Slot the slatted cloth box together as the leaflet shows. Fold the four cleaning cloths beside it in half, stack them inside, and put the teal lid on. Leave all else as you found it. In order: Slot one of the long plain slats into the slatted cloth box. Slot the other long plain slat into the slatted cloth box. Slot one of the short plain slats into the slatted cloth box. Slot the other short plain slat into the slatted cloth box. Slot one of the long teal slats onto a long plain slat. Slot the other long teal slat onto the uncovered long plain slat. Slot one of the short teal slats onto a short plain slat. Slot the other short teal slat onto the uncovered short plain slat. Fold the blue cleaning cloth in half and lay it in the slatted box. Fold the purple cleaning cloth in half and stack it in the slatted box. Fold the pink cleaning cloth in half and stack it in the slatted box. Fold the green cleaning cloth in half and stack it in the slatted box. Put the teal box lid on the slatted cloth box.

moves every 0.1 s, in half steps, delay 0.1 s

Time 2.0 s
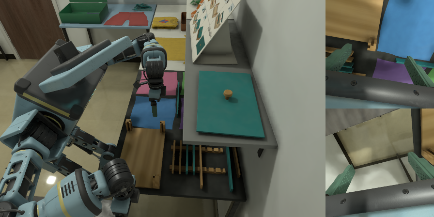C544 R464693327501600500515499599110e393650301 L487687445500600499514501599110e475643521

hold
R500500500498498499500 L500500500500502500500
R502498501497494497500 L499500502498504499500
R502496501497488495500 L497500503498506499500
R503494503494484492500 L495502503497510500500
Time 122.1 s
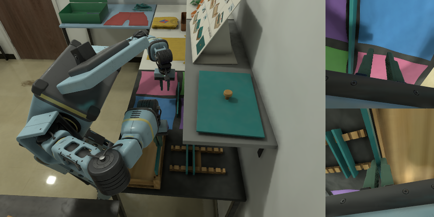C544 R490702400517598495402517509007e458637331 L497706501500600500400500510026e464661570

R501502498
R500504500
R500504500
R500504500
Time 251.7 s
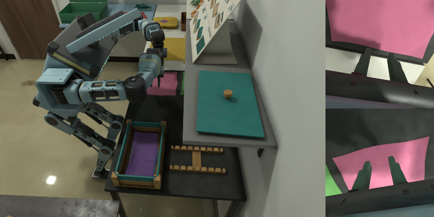C544 R483714520500600500401500510036e464658446 L488715575500600500401500510035e450664642

L500500500
hold
hold
R501504498e500494500 L500504500
R501510498 L498510499
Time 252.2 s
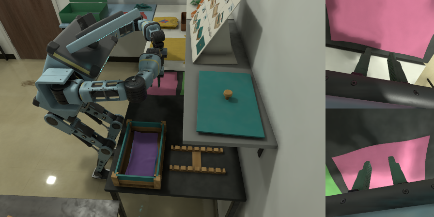C544 R483714520500600500401500510036e464658446 L488715575500600500401500510035e450665642

R503516497 L500518497500498500500
R503522497500498500500 L500522497
R503528497 L500528497
R501530496 L500530497500498500500
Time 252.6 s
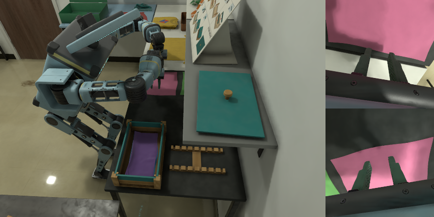C544 R483718520500600500400500509036e464659446 L488718574500600500400500509035e450666642

R502526494 L501528498
R503524497500498500500 L500524497
R503520497 L500518497
R501512498 L501512498
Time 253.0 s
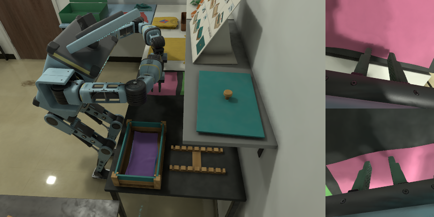C544 R484724519500600500400500509036e464663446 L488724574500600500400500509035e450668641

L500506500
R500502500
hold
hold
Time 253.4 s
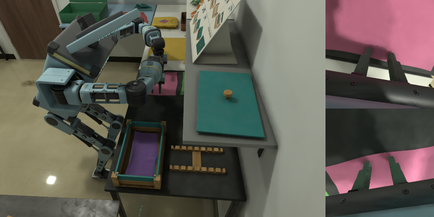C544 R484726519500600500400500508036e464664445 L488726574500600500400500509035e450669641

L500502500
R500502500 L500504500
R500504500 L500504500
R500506500 L500506500
R500506500 L500506500
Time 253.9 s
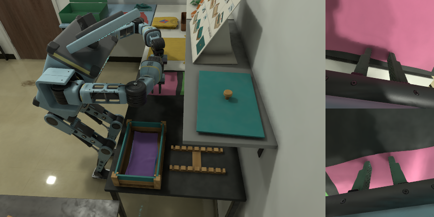C544 R484726519500600500400500508036e464664445 L488727574500600500400500509035e450669641

R500506500 L500506500
R500506500 L500506500
R500506500 L500506500
R500508500
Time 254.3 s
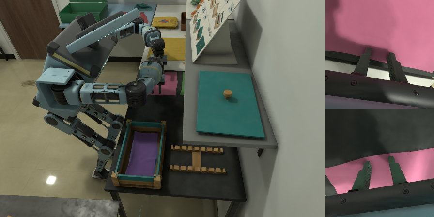C544 R484727519500600500400500508036e464665446 L488728574500600500400500509035e450669641

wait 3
R500508500499500502495 L500506500500498500497
R500506500 L500506500500498500497
L500506500500500500497
L501506498500500500497
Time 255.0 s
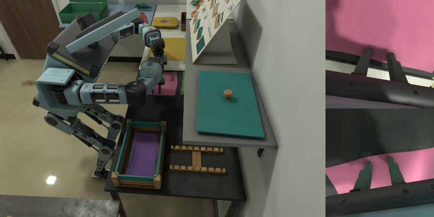C544 R484727519500600500400500508031e464665446 L488728574500600500400500508035e450669641

hold
L500504500
R500506500500500500494 L500504500500500500493
hold
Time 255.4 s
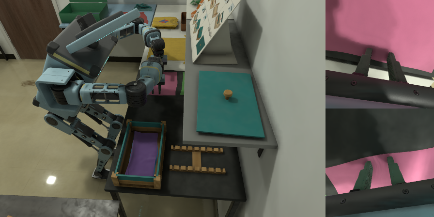C544 R484727519500600500400500508031e464665446 L488728574500600500400500508032e450669641

L501506498
hold
R500508500502500501495 L500506500500500500495
hold
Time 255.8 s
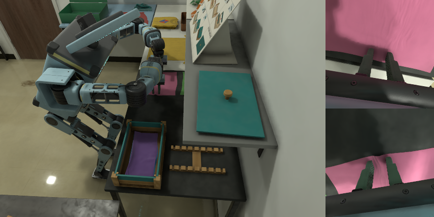C544 R484727519500600500400501508026e464665446 L488728574500600501400500508026e450670641

R500506500
hold
R500506500499500502494 L501506498499500502494
hold
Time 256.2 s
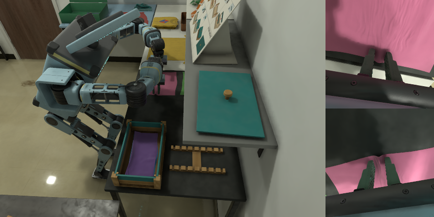C544 R484727519500600500400500508016e464665446 L488728574500600501400500508017e450670641

hold
R500506500500500500500 L500506500
R500506500500500500494 L500506500500500500495
hold
hold
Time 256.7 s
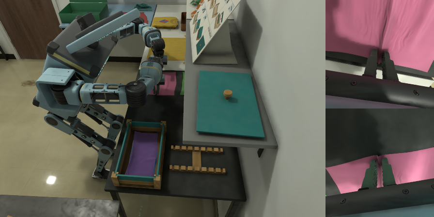C544 R484727519500600500400500508011e464665446 L488728573500600500400500508012e450670641

hold
R500508500500500500497 L500506500500500500496
R500508500500500500497
R498506499
hold
